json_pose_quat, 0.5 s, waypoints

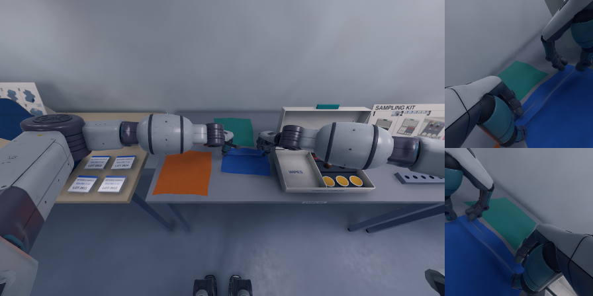R 639 -218 44, 2 1 -100, 98 22 2, 23, tips 22 36 154, 30 79 155, 6 79 154. L 641 -22 44, 0 0 -100, -95 30 0, 23, tips 21 -35 153, 30 -79 155, 6 -79 154. Base. Head 0 50. Camera 133 0 672, 64 0 -77, 0 -100 0
{"right": {"position": [0.639, -0.218, 0.044], "rotation": [0.006, 0.626, 0.780, 0.008], "gripper": 0.023, "thumb": [0.022, 0.036, 0.154], "index": [0.030, 0.079, 0.155], "middle": [0.006, 0.079, 0.154]}, "left": {"position": [0.641, -0.022, 0.044], "rotation": [0.003, 0.593, -0.806, 0.000], "gripper": 0.023, "thumb": [0.021, -0.035, 0.153], "index": [0.030, -0.079, 0.155], "middle": [0.006, -0.079, 0.154]}, "base": [0.000, 0.000, 0.000], "head": [0.000, 0.873]}

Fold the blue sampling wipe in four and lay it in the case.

{"right": {"position": [0.646, -0.218, 0.044], "rotation": [0.003, 0.626, 0.780, 0.005], "gripper": 0.010, "thumb": [0.021, 0.038, 0.153], "index": [0.030, 0.077, 0.154], "middle": [0.006, 0.078, 0.154]}, "left": {"position": [0.651, -0.024, 0.042], "rotation": [0.003, 0.593, -0.805, 0.001], "gripper": 0.018, "thumb": [0.022, -0.038, 0.153], "index": [0.030, -0.077, 0.154], "middle": [0.006, -0.077, 0.154]}, "head": [-0.002, 0.873]}
